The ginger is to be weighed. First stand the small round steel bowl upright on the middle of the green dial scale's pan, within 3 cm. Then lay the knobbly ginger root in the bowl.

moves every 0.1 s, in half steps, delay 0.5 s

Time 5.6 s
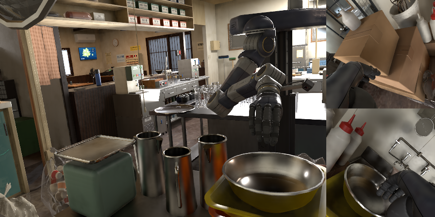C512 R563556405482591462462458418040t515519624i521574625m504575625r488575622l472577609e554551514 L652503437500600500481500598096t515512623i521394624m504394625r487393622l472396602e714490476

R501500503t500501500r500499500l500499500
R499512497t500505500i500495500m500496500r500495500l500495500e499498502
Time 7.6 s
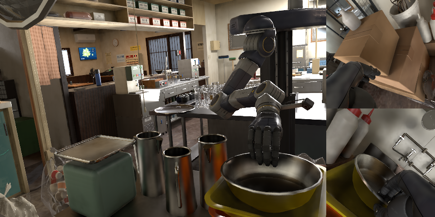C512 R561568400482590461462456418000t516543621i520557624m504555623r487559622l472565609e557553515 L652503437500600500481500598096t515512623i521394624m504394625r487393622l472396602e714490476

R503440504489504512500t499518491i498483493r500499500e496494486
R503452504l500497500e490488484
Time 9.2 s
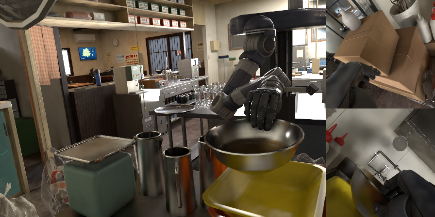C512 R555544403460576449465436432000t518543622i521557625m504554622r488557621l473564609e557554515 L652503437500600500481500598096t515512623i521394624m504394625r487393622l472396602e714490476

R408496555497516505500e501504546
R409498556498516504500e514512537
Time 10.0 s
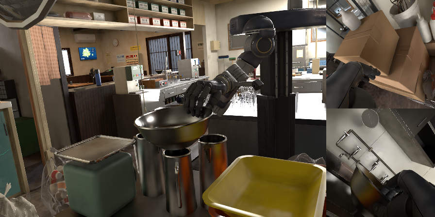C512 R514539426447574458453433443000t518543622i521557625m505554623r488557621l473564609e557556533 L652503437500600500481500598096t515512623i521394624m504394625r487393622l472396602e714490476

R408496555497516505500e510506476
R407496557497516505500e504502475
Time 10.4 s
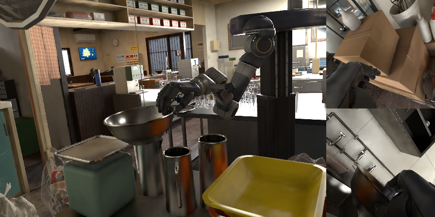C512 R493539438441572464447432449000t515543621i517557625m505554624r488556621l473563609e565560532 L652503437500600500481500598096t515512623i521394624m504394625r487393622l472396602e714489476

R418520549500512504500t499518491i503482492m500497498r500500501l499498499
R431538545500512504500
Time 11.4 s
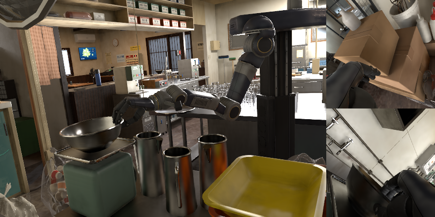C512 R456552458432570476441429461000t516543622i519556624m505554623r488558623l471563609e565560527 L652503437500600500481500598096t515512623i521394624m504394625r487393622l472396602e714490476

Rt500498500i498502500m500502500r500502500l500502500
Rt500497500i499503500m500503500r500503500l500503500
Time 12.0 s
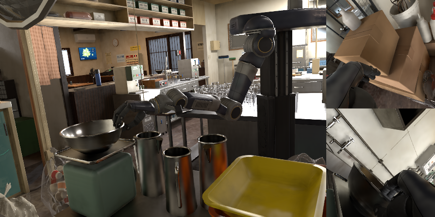C512 R457554459432569476441429461001t516541622i519558625m505556624r487559623l471564609e565561527 L652503437500600500481500598096t515512623i521394624m504394625r487393622l472396602e714490476

Ri501501501l502500500
Rt500498501l501497500
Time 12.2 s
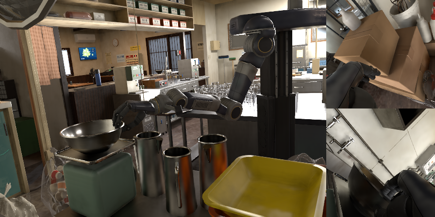C512 R457554459432569476441429461007t516538622i519561625m505559624r488562623l471567609e565561527 L652503437500600500481500598096t515512623i521394624m504394625r487393622l472396602e714490476

hold
hold
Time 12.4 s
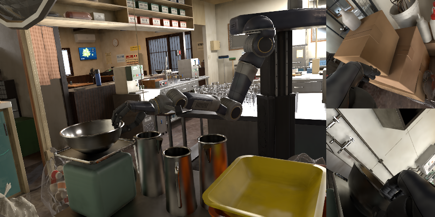C512 R456554459432569476441429461017t515532623i520565625m504563624r488566622l471570609e565561527 L652503437500600500481500598096t515512623i521394624m504394625r487393622l472396602e714490476

R508482506t500496500i500503500m500503501r500503500l500503500
R516462513i500504500m500504501
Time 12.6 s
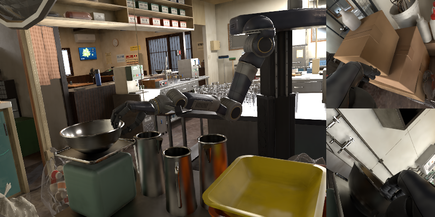C512 R456554459432569476441429461022t515529624i520566625m504566625r487567622l472572609e565561527 L652503437500600500481500598096t515512623i521394624m504394625r487393622l472396602e714490476

R528440528501498498500t500488500i500512500m500512500r500510500l501510500e506502501
R535434545504498493500t500482500i500518500m500518500r500518500l500518500e513506493
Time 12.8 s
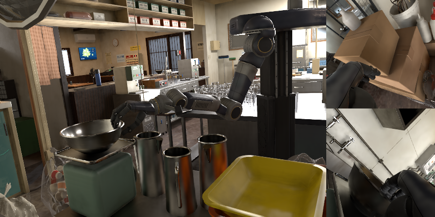C512 R457554459432569476441429461023t515528624i521566626m504566625r487567622l472569609e565561527 L652503437500600500481500598096t515512623i521394624m504394625r487393622l472396602e714490476

R536462569506498485500t500478500i500522500m500522500r500517500l500521498e517508493
R534502590510496476500r500514500e522512498
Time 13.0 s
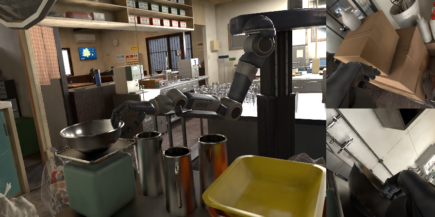C512 R457553459432569476441429461024t515527624i521566626m504567625r487568622l472569609e565561528 L652503437500600500481500598096t515512623i521394624m504394625r487393622l472396602e714490476

R531526600512494473500r500509499e522510498
R529538599512494473500e518508491
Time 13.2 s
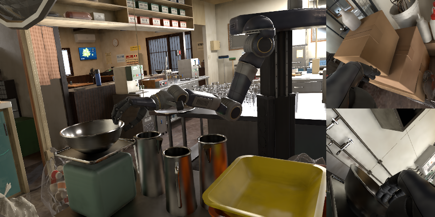C512 R460547461433570476441430461034t515523625i521571626m504571626r487572622l472574609e566561528 L652503437500600500481500598096t515512623i521394624m504394625r487393622l472396602e714489476

R526550593513496471500e514504487
R525560585512496468500e507502486
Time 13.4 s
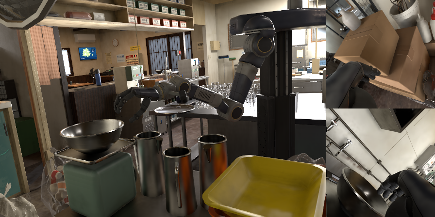C512 R464542468436574477438433459062t515509625i521586626m504586626r487585622l472589609e568562527 L652503437500600500481500598096t515512623i521394624m504394625r487393622l472396602e714490476

R524568578511496470500e504500493
R522576575511496470500e503502495
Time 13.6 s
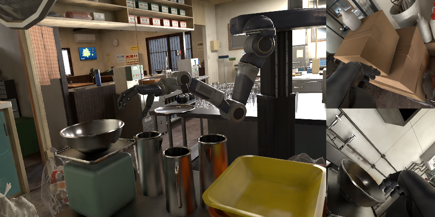C512 R467545479445581479433442454076t515501625i521593626m504593626r487592622l472594607e571563527 L652503437500600500481500598096t515512623i521394624m504394625r487393622l472396602e714490476

R519580571513498471500e500500496
R517584566512498473500e498498495
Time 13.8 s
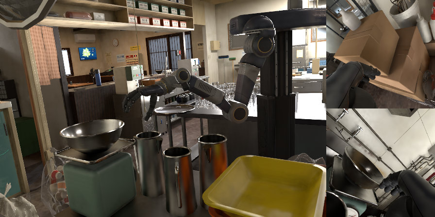C512 R470551489454587483428451451078t514501624i521593626m504593626r487594621l472594607e573564526 L652503437500600500481500598096t515512623i521394624m504394625r487393622l472396602e714490476

R517586563512498473500e496498498
R518586561510498472500e493496496
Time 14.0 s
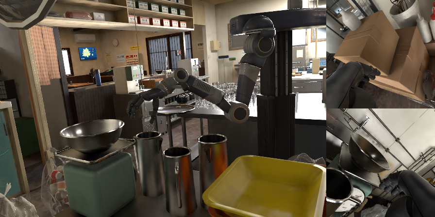C512 R474558497464592485424462447078t514500624i521593626m504593626r487594621l472594607e573564525 L652503437500600500481500598096t515512623i521394624m504394625r487393622l472396602e714490476

R516584556510500476500e492496494
R513580543508500480500
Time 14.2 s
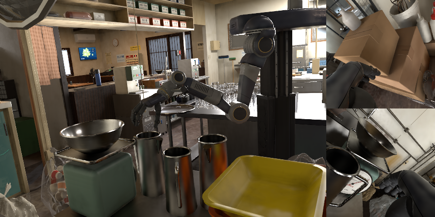C512 R476570507477597491420476445078t514500624i521593626m504593626r487594621l472594607e574564525 L652503437500600500481500598096t515512623i521394624m504394625r487393622l472396602e714490476

R508562527507500488500
R503542515
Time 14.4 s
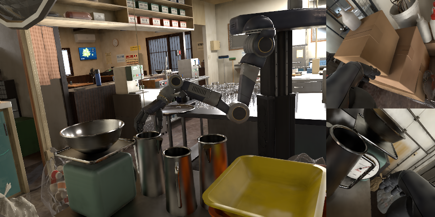C512 R478577512485599494419484443078t514500624i521593626m504593626r487594621l472594607e574564524 L652503437500600500481500598096t515512623i521394624m504394625r487393622l472396602e714489476

R502522505
R502506501500500500500
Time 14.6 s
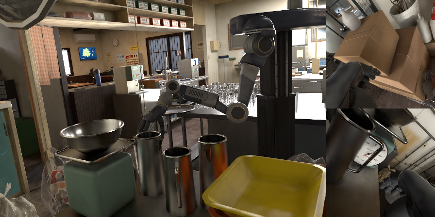C512 R480587518494600497418494443078t514500624i521593626m504593626r487594621l472594607e573564524 L652503437500600500481500598096t515512623i521394624m504394625r487393622l472396602e714489476

R502498501
hold
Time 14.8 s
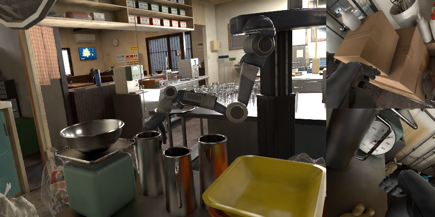C512 R481594521500600499418500443078t514500624i521593626m504593626r487594621l472594607e573564524 L652503437500600500481500598096t515512623i521394624m504394625r487393622l472396602e714490476

R501500503
R500510500
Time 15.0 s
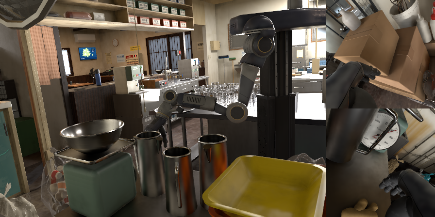C512 R481597522500600500418500443078t514500624i521593626m504593626r487594621l472594607e573564524 L652503437500600500481500598096t515512623i521394624m504394625r487393622l472396602e714490476

R501524498
R501542498
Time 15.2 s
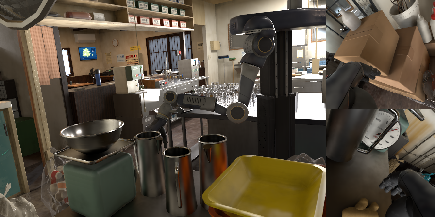C512 R481597521500600500418500442078t514500624i521593626m504593626r487594621l472594607e573564524 L652503437500600500481500598096t515512623i521394624m504394625r487393622l472396602e714490476

R500554500
R500552500
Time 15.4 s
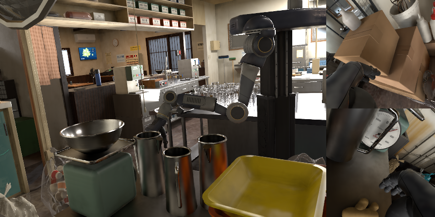C512 R481598521500600500418500443078t514500624i521593626m504593626r487594621l472594607e573564524 L652503437500600500481500598096t515512623i521394624m504394625r487393622l472396602e714490476

R502544501t501504500i500498500m500496500r500495500l500495502
R501534503i500497500m500495500r500494500
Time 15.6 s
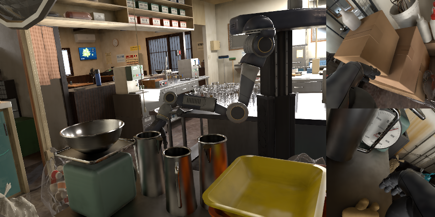C512 R481600521500600500418500442078t514500624i521593626m504593626r487594621l472594607e574564524 L652503437500600500481500598096t515512623i521394624m504394625r487393622l472396602e714490476

R501526503t500504500
R501512503t500503500i500497500m500497500
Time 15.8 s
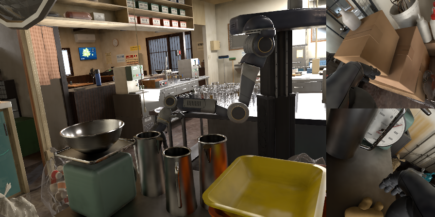C512 R481606521501600500418500442078t514500624i521593626m504593626r487594621l472594607e575565524 L652503437500600500481500598096t515512623i521394624m504394625r487393622l472396602e714490476

R504504502i500497500
Rt500502500i500501500
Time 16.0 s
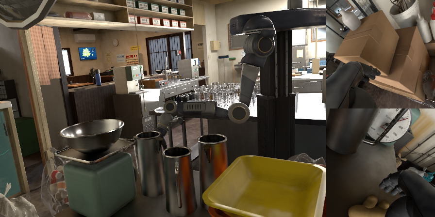C512 R481611521501600500418500442076t515501624i521593626m504593626r487593621l472593608e575565524 L652503437500600500481500598096t515512623i521394624m504394625r487393622l472396602e714490476

Rt500508500i500498500m500497500
Rt500504500i500497500m500496500r500495500l500496500
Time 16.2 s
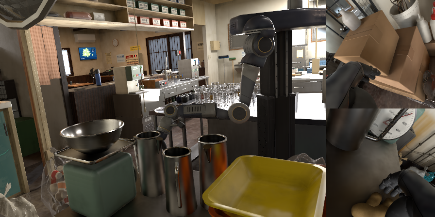C512 R481614521500600500418500443070t515504624i521591626m504589626r487589621l472590609e575565525 L652503437500600500481500598096t515512623i521394624m504394625r487393622l472396602e714490476

Rt500504500m500495500l500495500
Rt500504500i500497500m500495500r500495500l500495500
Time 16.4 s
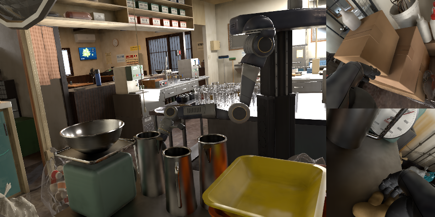C512 R481615521500600500418500443067t515506624i521589626m504588626r487588621l472589609e576565525 L652503437500600500481500598096t515512623i521394624m504394625r487393622l472396602e714490476

Ri500497500m500495500r500495500l500495500
Ri501497500m500495500r500499500l500495500
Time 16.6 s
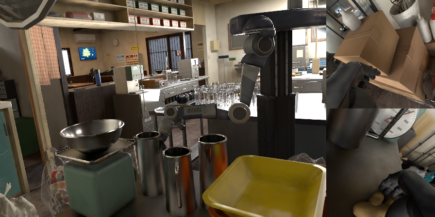C512 R481615521500600500418500443065t515508625i521589626m504587626r487588621l472589609e576565525 L652503437500600500481500598096t515512623i521394624m504394625r487393622l472396602e714490476

Rt500504500i501496500m499495500l500495500
Rt499499500i500496500m499495500r500501500l500495500
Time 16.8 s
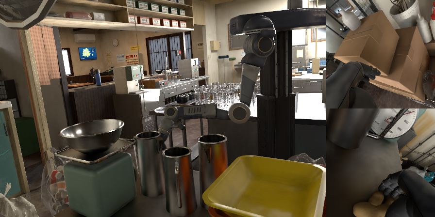C512 R481615521500600500418500443058t515511625i521586626m504583626r487584621l472585609e576565525 L652503437500600500481500598096t515512623i521394624m504394625r487393622l472396602e714490476

Ri500496500m500494500l500495500
Ri500495500m500494500l500495500
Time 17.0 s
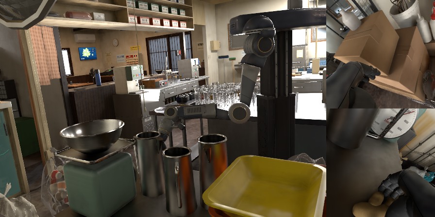C512 R481615521500600500418500443055t515513625i520585626m505580626r487583621l472583609e576565525 L652503437500600500481500598096t515512623i521394624m504394625r487393622l472396602e714490476

Ri500495500m500494500l500495500
Ri500498500m500494500l500495500
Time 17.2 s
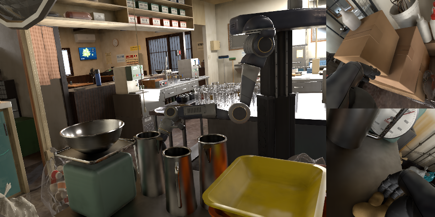C512 R481615521500600500418500443052t516513625i521583626m504577626r487584621l472579609e576565525 L652503437500600500481500598096t515512623i521394624m504394625r487393622l472396602e714490476

Rm500494500l500495500
Rm500494500l501495500
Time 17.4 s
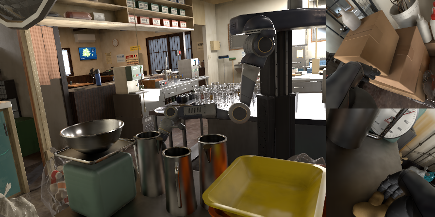C512 R481615521500600500418500443049t515512625i521580626m504574626r487584621l472576609e576565525 L652503437500600500481500598096t515512623i521394624m504394625r487393622l472396602e714490476

Rm500494500l501495500
Rm500493499l500495500
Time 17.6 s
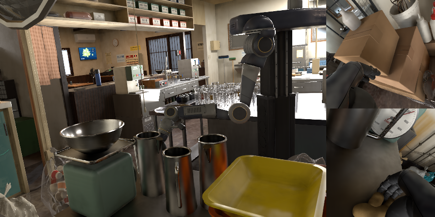C512 R481615521500600500418500443048t515511625i521578626m504570626r487584621l472573609e576565525 L652503437500600500481500598096t515512623i521394624m504394625r487393622l472396602e714490476

Rm500492499l500495500
Rm500492499l500495500
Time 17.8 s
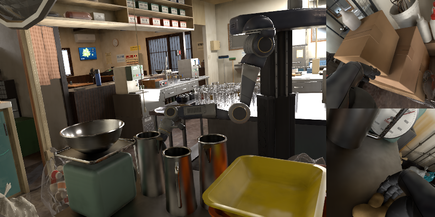C512 R481615521500600500418500443046t515511625i521577626m504567626r487584621l472570609e576565525 L652503437500600500481500598096t515512623i521394624m504394625r487393622l472396602e714490476

Rm500492499l500495500
Rm500492499l500495500
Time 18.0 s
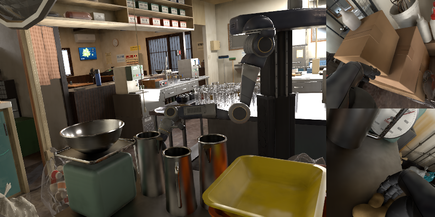C512 R481615521500600500418500443045t515510625i521577626m504564627r487584621l473566609e576565525 L652503437500600500481500598096t515512623i521394624m504394625r487393622l472396602e714490476

Rm501491498l500495500
Rt500507499i500496499m501495497l500504500
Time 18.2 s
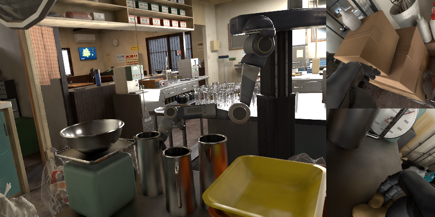C512 R481615521500600500418500443045t515510625i521577626m504562626r487584621l472563609e576565525 L652503437500600500481500598096t515512623i521394624m504394625r487393622l472396602e714490476

Rt500512499i500494499m501495497r500499500
R501496503t501516499i500493499m500495497r500498500
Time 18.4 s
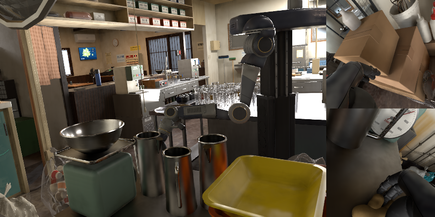C512 R481615521500600500418500443045t515509625i521577626m503560627r487584621l472560609e576565525 L652503437500600500481500598096t515512623i521394624m504394625r487393622l472396602e714490476

R501486503m500493497
R501474503t500515499i500493499m500491496l500498500
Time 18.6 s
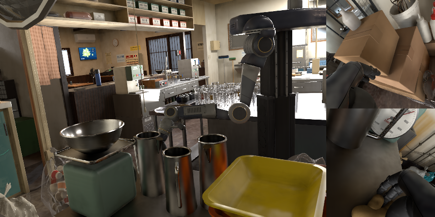C512 R481615521500600500418500443045t515508625i521577626m503558628r487584621l472557609e576565525 L652503437500600500481500598096t515512623i521394624m504394625r487393622l472396602e714490476

R502458501r500498500
R500444500
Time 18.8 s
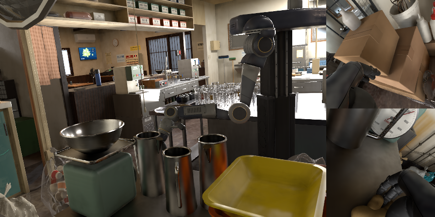C512 R481615521500600500418500443042t515509624i521574625m504558627r487584621l472561609e576565525 L652503437500600500481500598096t515512623i521394624m504394625r487393622l472396602e714490476

R500446500
R501456503
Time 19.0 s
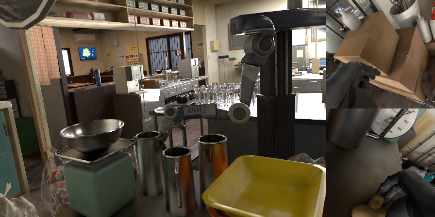C512 R481614521500600500418500443041t515511624i521574625m503559627r487583621l472562609e576565525 L652503437500600500481500598096t515512623i521394624m504394625r487393622l472396602e714490476

R501474503m501492497r500498500
hold
